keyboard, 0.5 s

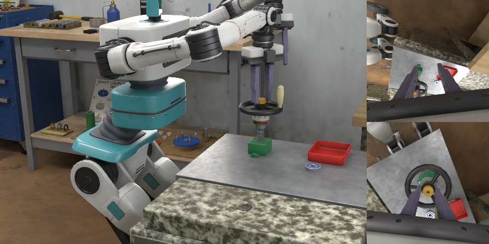R 235 467 1696, -1 100 0, 87 1 50, 37. L 318 398 1927, 2 93 -37, 100 0 5, 53. Base. Camera 648, -1 30 95, 100 2 0

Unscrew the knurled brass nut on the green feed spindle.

R> e60
